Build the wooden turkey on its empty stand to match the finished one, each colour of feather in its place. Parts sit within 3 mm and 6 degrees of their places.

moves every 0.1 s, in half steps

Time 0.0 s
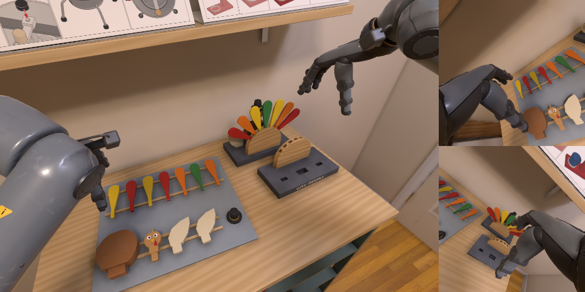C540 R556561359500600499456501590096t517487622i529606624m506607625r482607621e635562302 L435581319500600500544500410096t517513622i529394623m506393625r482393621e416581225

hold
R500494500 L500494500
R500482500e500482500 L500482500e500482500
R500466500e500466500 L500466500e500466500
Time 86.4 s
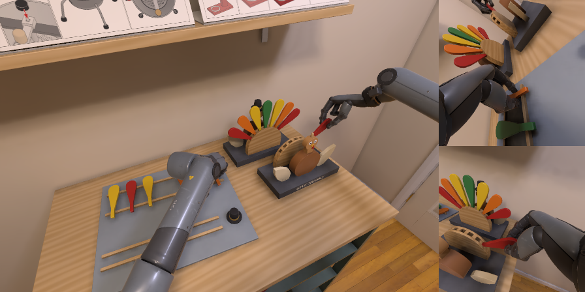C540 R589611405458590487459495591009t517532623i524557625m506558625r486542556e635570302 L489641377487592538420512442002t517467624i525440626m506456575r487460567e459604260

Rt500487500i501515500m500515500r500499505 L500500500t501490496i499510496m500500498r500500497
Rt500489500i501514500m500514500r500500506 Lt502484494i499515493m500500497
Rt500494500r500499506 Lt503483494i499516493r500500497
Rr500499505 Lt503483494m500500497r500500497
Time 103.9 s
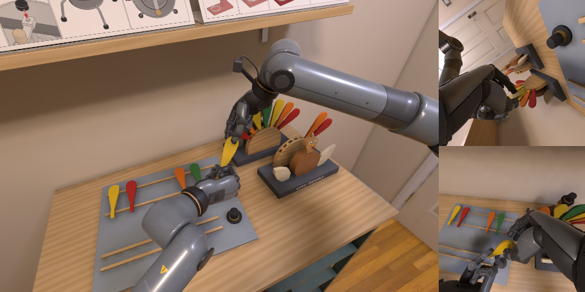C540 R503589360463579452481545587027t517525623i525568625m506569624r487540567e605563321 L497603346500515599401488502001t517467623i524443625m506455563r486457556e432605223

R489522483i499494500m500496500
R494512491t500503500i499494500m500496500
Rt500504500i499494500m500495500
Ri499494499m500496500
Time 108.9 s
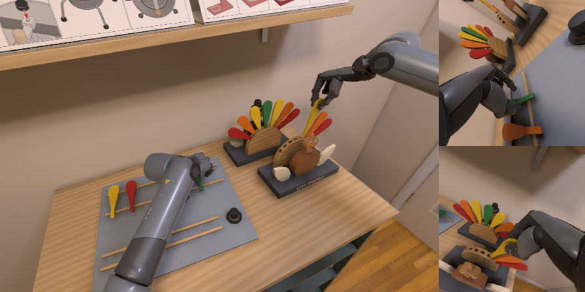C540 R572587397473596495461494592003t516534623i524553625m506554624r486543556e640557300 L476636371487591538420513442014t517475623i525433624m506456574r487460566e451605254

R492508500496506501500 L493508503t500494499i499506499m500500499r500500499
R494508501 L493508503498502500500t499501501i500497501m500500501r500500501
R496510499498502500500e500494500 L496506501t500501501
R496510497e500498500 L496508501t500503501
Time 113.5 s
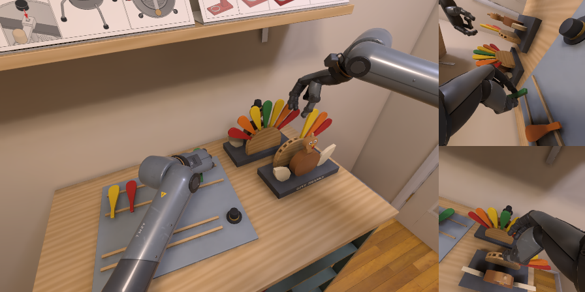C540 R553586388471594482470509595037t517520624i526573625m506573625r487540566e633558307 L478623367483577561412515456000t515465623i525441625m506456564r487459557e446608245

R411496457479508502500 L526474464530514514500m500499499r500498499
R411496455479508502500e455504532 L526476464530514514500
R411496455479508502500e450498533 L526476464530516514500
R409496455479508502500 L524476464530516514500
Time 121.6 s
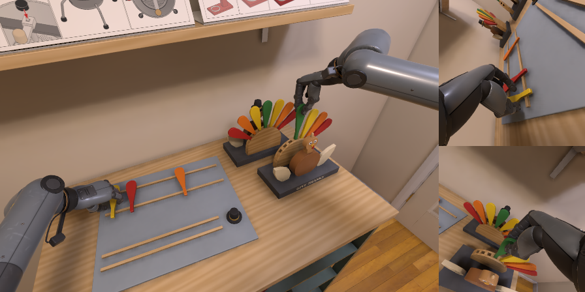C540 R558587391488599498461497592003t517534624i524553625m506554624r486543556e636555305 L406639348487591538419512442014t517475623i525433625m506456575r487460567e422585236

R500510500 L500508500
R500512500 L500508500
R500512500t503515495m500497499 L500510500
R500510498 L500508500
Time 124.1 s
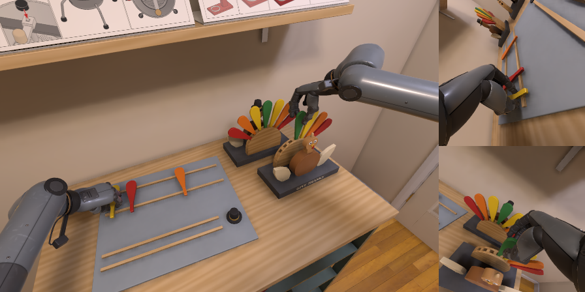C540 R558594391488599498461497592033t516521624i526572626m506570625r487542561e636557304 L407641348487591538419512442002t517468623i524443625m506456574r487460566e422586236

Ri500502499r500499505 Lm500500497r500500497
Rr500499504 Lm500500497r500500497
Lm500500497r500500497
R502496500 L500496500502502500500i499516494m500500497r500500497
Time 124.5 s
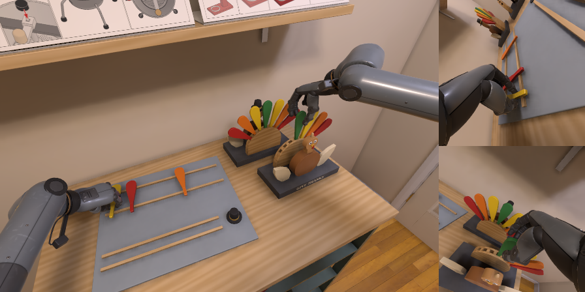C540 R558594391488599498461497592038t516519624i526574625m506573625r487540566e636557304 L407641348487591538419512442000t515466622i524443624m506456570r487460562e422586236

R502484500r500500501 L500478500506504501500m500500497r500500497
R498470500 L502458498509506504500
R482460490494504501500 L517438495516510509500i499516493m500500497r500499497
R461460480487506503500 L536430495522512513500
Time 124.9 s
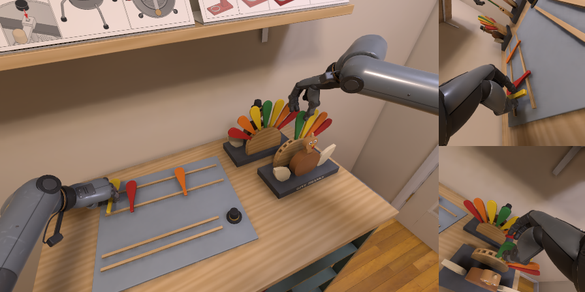C540 R557589390488599497462499592038t516519624i526574625m506573625r487540567e635556305 L408633348485588546416513447000t515466622i524444625m506456567r487459559e420584232

R444474472485508505500 L560442494524514513500
R437490471483510505500 L581460492526516513500t505485495m500499498r500499499e490504449
R435498470481510504500e464502527 L593472493528516514500e494506452
R435500468480510506500e464500525 L595476495528516514500e500510461
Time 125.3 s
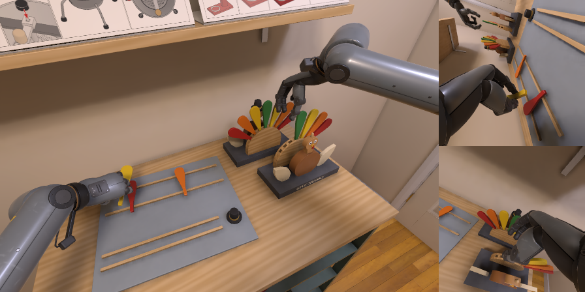C540 R543585384484597485468509594038t516519624i526574625m506573625r487540567e628556311 L424622347482575564409513460001t515467623i524444625m506455564r487458557e418585221

R435498468480510506500 L595478493526516513500e502512470
R435500468481510504500 L595476493526516513500
R435500468481510504500 L593476493526516513500
R435498468480510506500 L595476495528516514500
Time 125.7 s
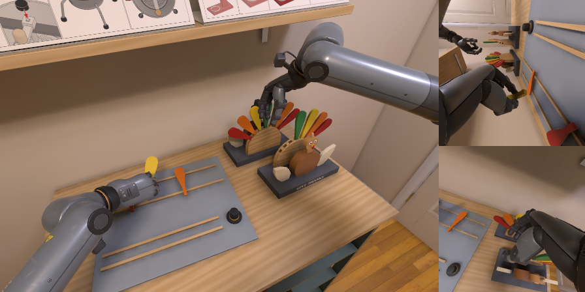C540 R529585376478594472475522594038t516519624i526574625m506573625r487540567e619558316 L445616346484559579404510473001t515467623i524444625m506455564r487458557e419588215

R435498468480510506500 L595478495528516514500
R435498468480510506500 L595478493526516513500
R435498468480510506500 L595478493526516513500
R437500469483510505500 L595478495526516513500
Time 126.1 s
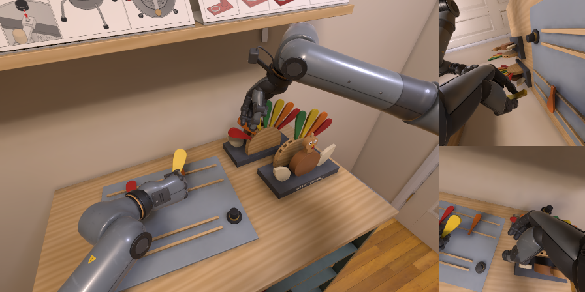C540 R514584369472587460481536592038t516519624i526574625m506573625r487540567e609559320 L466611345488541591401504486001t515467623i524444625m506455564r487458557e423594214

R444500472485508505500 L595478495526518513500e531542508
R457500479487506503500 L591478494526516513500e533540509
R470498486491506502500 L578482496522512511500t506485495r500499499e529532510
R480498490495504503500 L564484497518510510500e522524511
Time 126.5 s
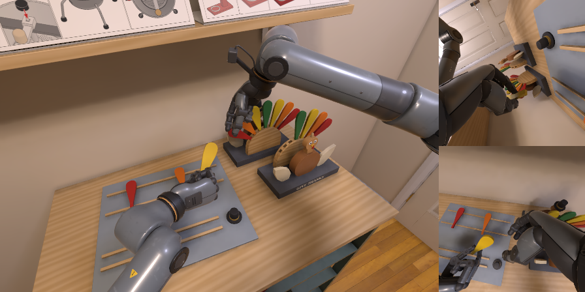C540 R504584364467582454485544589038t516519624i526574625m506573625r487540567e601559322 L485605344496522597400496497001t515467623i524444625m506455564r486458557e429603216

R489500494496502501500 L546488497513508507500e514516509
R495500497 L531492498509506504500e509510506
L516496499505504503500e505506503
L509498498
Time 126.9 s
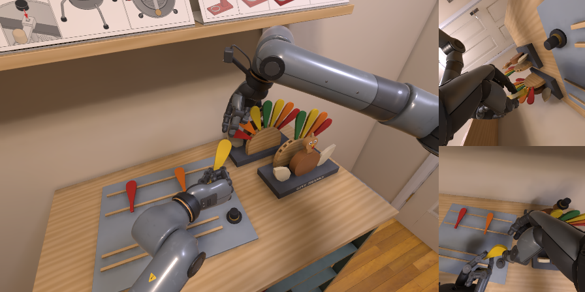C540 R502584363466581452486546588038t516519624i526574625m506573625r487540567e600560322 L493603344500515599400491501001t516467623i524444625m506455564r486457556e432606218

R500500498 L504498499
hold
R500500500
hold
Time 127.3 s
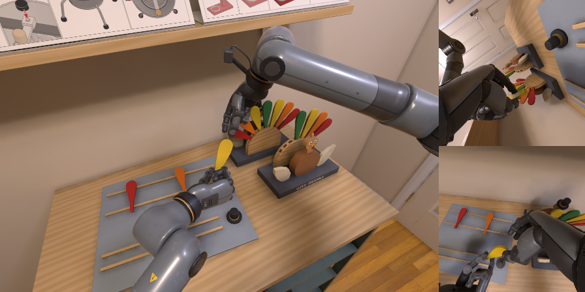C540 R502584363466581452486545588038t516519624i526574625m506573625r487540567e600560322 L494603344500515599400491501001t516467623i524444625m506455564r486457556e433606218

hold
hold
R497514487502496511500t500506500i500495500m500495500
R493528476503490517500e531524490
R490532471502492513500m500495500
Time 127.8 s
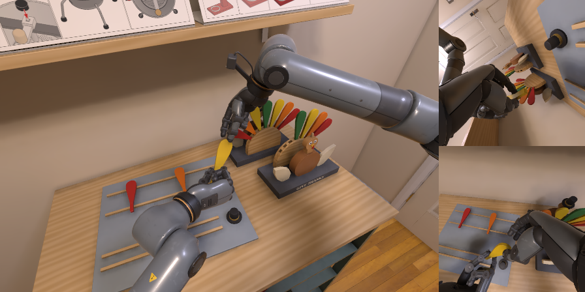C540 R501587360463580452480544588030t516523624i526570625m506570625r487540567e603563321 L493603344500515599400491501001t516467623i524444625m506455564r486457556e433606218

R488528477t500505500i500495500m500495500
R489522483t500505500i500495500m500495500
R492512490m500495500
R495506495t500505500i500495500m500495500
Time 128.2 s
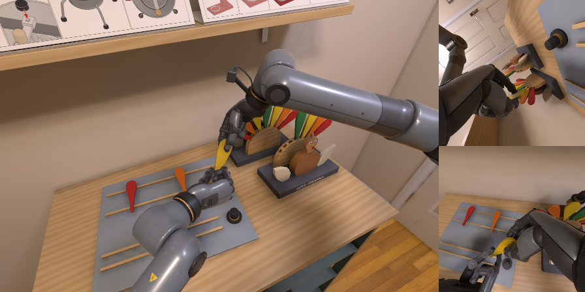C540 R499591357462579452478543588021t517528624i525566625m506565625r487540567e604565320 L493603344500515599400491501001t516467623i524444625m506455564r486457556e433606218

R500502498t500505500i500495500m500495500
Rt500505500i500495500m500495500
Rt500505500i500495500m500495500
Rt500505500i500495500m500495500
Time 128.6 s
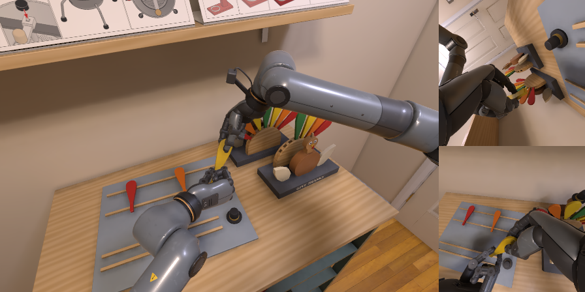C540 R499592356462579452478543588008t517534624i525559625m506558625r487540567e604565320 L494603344500515599400491501001t517467623i524444625m506455564r486457556e433606218

Rt500505500i500495500m500495500
Rt500500499i499494500m500500499
Rt501506498i500498499m500498498r500500499
Rt501512496i500497498m500496497r500500497
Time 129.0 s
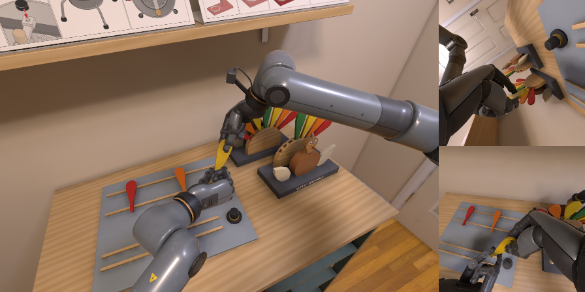C540 R499592356462579452478543588005t516534624i524556625m506557624r487540567e604565320 L493603344500515599400491501001t517467623i524444625m506455564r486457556e433606218

Rt502517494i500496497m500494497
Rt502515495i500494497r500500497 Lt503488497i499512495
R500498500t502513496r500500497 Lt501496499i500504499
Rm500493498r500500497 Lt500501500i500499500
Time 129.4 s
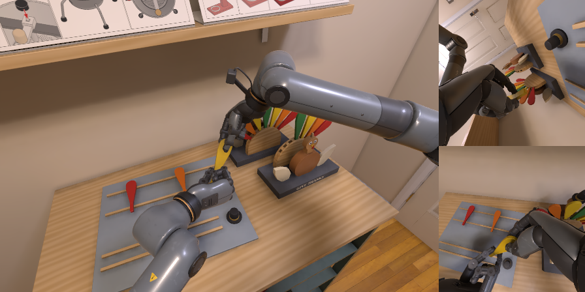C540 R499592356462579452478543588003t517537623i524557624m506556624r487541563e604565320 L493603344500515599400491501002t516468623i524444625m506455564r486457556e433606218

Rr500500497 L500498498t500501500
R500498500 Lt500502500i500498500
Rr500500497 Li500498500
Lt501505500i501493500m500500502r500501502
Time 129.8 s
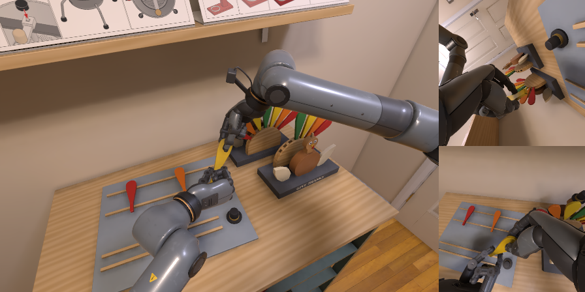C540 R499591356462579452478543588003t517537624i524557624m506556625r487541560e604565320 L493603344500515599400491501006t516470623i525441625m506455564r486457556e433606218

L498508491496498497500t501510500i501490500m500501505r500501505
Rr500501498 L495516485493496494500i501491500m500502507r500501505
R505498503505498497500 L490522480486490491500t500504500m500501507r500501505
R513496509509496494500 L481528482476486489500t500499500m500500506r500501505
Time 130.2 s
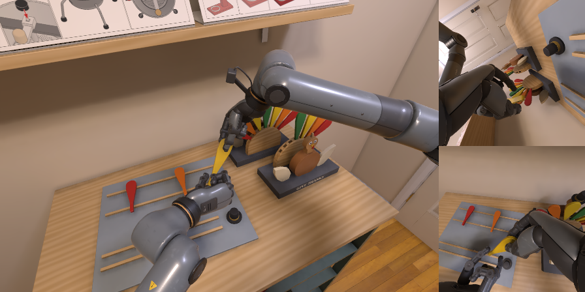C540 R499591357463580452478542588003t517537624i524557624m506556625r487541557e604565320 L492606341497521598400495498019t517479623i525431625m506457570r487458561e434609215

R525492517515494487500r500502499 L474526499472484486500r500501505
R534486523520490482500 L469522520474484487500r500501504
R537484528525488479500 L465520534474484487500t500499500m500500501
R537486528525490479500 L463520539473484484500m500500501
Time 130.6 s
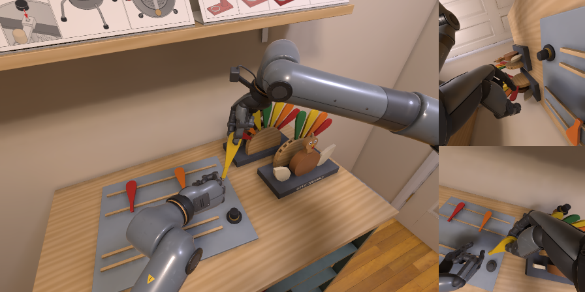C540 R506589362476590463476532592003t517537624i524557624m506556625r486543556e606561321 L485612344489541591401504486017t517477623i526431625m506456574r487460566e437611217

R538486526525490479500 L461516541473484484500
R538486524525488479500 L463516539474484487500
R538486524525488479500 L463516539474484487500e509496545
R540486526525488479500 L461518541474484487500e509494547
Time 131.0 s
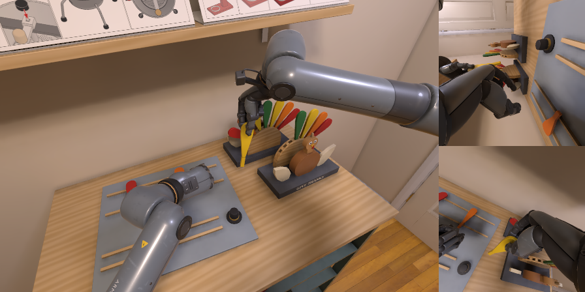C540 R515586368494598480472518594003t517537624i524557624m506556625r486543556e608556321 L477617352484560579404511473017t517477623i526431625m506456575r487460567e438610227

R538488526525488479500 L461518541474484487500e506488548
R540488526525490479500 L461518541474484487500
R542490525524490480500 L463518539474484487500
R548490526524488480500 L464520538474484487500
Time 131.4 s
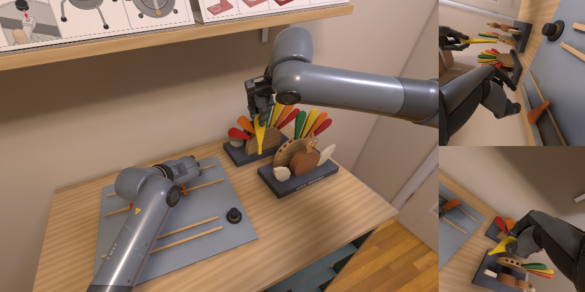C540 R525584375511599499466505594003t517537624i524557624m506556625r486543556e612553319 L468622361483576563410513459017t517477623i526431625m506456575r487460567e439606238

R558492526523488478500 L471528533475484485500
R564494527523490478500 L476536526474484487500
R559500522520490482500e543486480 L487540516478486489500
R549508518515492487500 L494538507484490491500
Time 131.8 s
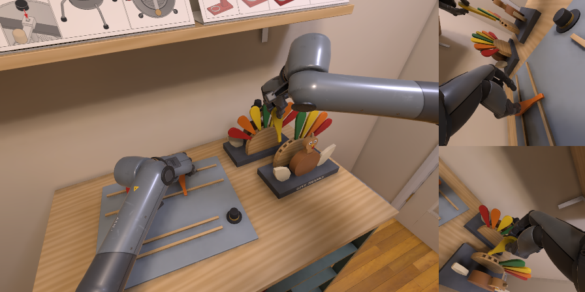C540 R538583381525595517458495590003t517537624i524557624m506556625r486543556e620551316 L463630366485588545417513446017t517477623i526431625m506456575r487460567e442603246

R532516513509496494500 L498530502487492493500
R517520508505500497500t500513495m500494497 L500524500491494496500
R507516504 L500514500
R502510500 L498506502498500500500
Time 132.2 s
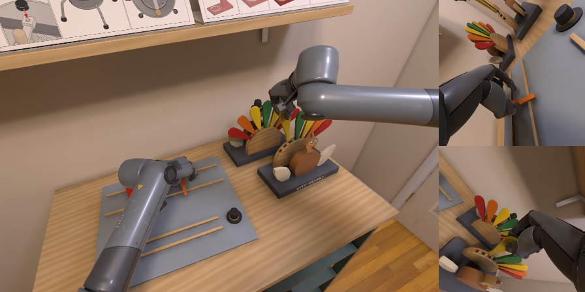C540 R543586383528593522456492590003t516537623i524557624m506556625r486543556e624551314 L463635366486591538420512442017t517477623i526431625m506456575r487460567e443603248

L500502500
hold
hold
hold
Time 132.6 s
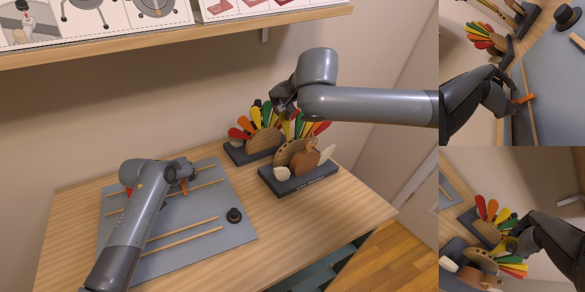C540 R543587383528593522456493590003t516537623i524557624m506556624r486543556e624551314 L463635366487592538419512442017t517477623i526431625m506456575r487460567e443603249

R500500500500498500500 L498500500t500498500i500502500
R502502500500498498500 L498502502i500503499
R505506503501496496500 L496506501t500492499i499508498m500500498r500500498
R505508503501496494500 L496506501t500499500i500501500m500499500r500499500
